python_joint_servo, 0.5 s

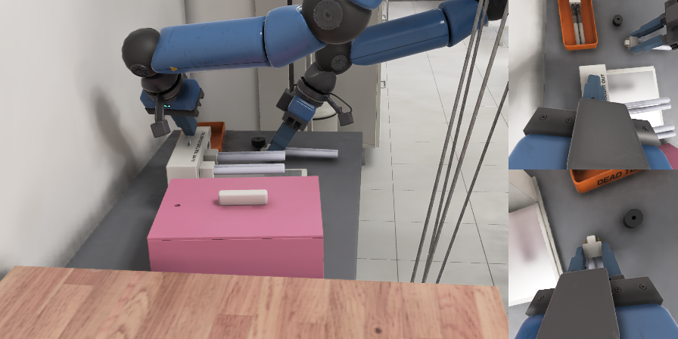R joints -15 -19 98 -11 -49 20, 414 -155 868, 53 0 -85, 0 -100 0, 31. L joints -11 27 57 40 -84 -93, 555 -20 957, -10 -63 -77, -99 15 0, 0. Torso joints 845. Base. Camera 210 1200 1372, 17 -91 -37, -99 -17 -4
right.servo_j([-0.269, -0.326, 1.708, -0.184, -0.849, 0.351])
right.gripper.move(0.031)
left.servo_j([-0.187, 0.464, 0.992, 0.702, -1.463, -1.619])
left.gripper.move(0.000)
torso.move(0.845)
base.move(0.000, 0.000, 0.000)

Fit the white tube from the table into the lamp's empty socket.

right.servo_j([-0.432, -0.205, 1.779, -0.214, -1.079, 0.422])
right.gripper.move(0.000)
left.servo_j([-0.188, 0.472, 0.951, 0.704, -1.438, -1.638])
left.gripper.move(0.001)
